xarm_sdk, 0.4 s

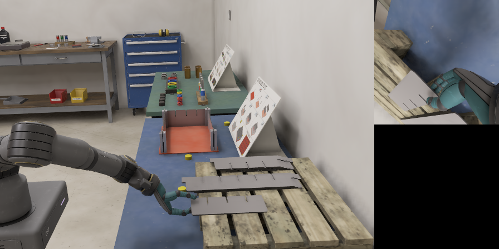R 569 24 880, 100 -2 0, 0 0 -100, 18, tips 13 24 104, 20 54 105, 5 55 105. Base. Camera 531 -953 1444, 3 95 -32, 100 -4 -3
arm.set_servo_cartesian([569.4, 24.2, 880.5, -90.1, 0.2, -91.1])
arm.set_gripper_position(190)
arm.move_thumb(12.6, 23.7, 104.3)
arm.move_index(19.6, 54.2, 105.1)
arm.move_middle(5.2, 54.6, 105.1)
base.move(0.0, 0.0, 0.0)

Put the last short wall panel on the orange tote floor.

arm.set_servo_cartesian([569.8, 24.0, 880.7, -90.1, 0.2, -91.1])
arm.set_gripper_position(91)
arm.move_thumb(12.6, 28.7, 104.3)
arm.move_index(19.6, 50.2, 105.1)
arm.move_middle(5.2, 49.6, 105.1)
